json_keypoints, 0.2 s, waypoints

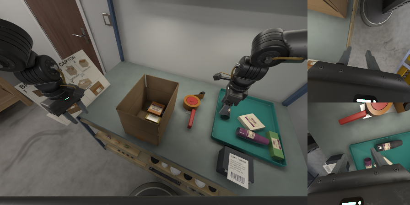R 481 -331 1054, 1 1 -100, 89 -45 0, 70. L 398 298 1097, -5 -9 -99, -91 42 1, 44. Base. Head 0 49. Camera 128 0 1493, 65 0 -76, 0 -100 0
{"right": {"points": [479.9, -332.1, 1173.8, 440.5, -311.4, 1053.6, 521.0, -351.5, 1054.0]}, "left": {"points": [403.7, 309.1, 1216.1, 368.7, 311.2, 1097.0, 426.7, 284.5, 1096.6]}, "base": [0.0, 0.0, 0.000], "head": [-0.001, 0.861]}

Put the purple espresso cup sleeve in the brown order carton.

{"right": {"points": [463.2, -380.6, 1151.6, 423.6, -360.3, 1031.4, 504.1, -400.5, 1031.8]}, "left": {"points": [403.7, 308.9, 1216.2, 368.7, 311.1, 1097.0, 426.7, 284.4, 1096.6]}, "base": [0.1, 0.0, -0.001]}
